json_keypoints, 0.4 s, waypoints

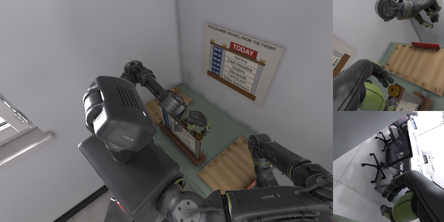R 334 -330 140, -38 5 -92, -32 -95 8, 13, tips 15 33 124, 24 61 125, 6 60 125, -10 40 66, -21 39 60. L 343 -6 259, 0 1 -100, -74 68 1, 28, tips 15 -25 124, 24 -69 125, 6 -69 125, -10 -41 64, -22 -40 57. Base. Camera -33 -295 939, 41 54 -73, 70 -70 -12
{"right": {"points": [379.6, -335.4, 250.5, 339.1, -314.4, 138.3, 328.8, -345.4, 141.0], "thumb": [15.1, 32.9, 124.1], "index": [23.8, 60.9, 125.1], "middle": [6.2, 60.4, 125.5], "ring": [-9.8, 40.1, 66.2], "little": [-21.5, 39.2, 60.0]}, "left": {"points": [343.3, -7.0, 378.8, 325.0, 10.3, 259.0, 360.6, -22.4, 258.6], "thumb": [15.2, -25.4, 124.2], "index": [23.8, -69.0, 125.2], "middle": [6.3, -68.5, 125.0], "ring": [-9.9, -40.5, 63.6], "little": [-22.0, -39.6, 56.8]}, "base": [0.0, 0.0, 0.000]}

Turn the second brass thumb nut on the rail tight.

{"right": {"points": [379.7, -336.3, 250.1, 339.2, -315.3, 137.9, 328.9, -346.3, 140.6], "thumb": [15.2, 32.6, 124.2], "index": [23.7, 61.5, 125.5], "middle": [6.2, 60.6, 125.6], "ring": [-9.8, 40.2, 65.8], "little": [-21.3, 39.2, 60.1]}, "left": {"points": [343.7, -9.2, 375.1, 323.8, -11.4, 255.1, 362.7, -6.4, 255.0], "thumb": [15.2, -29.4, 124.2], "index": [23.8, -65.0, 125.2], "middle": [6.3, -63.5, 125.0], "ring": [-9.9, -40.5, 65.9], "little": [-21.0, -38.6, 59.8]}, "base": [-0.1, -0.2, 0.000]}
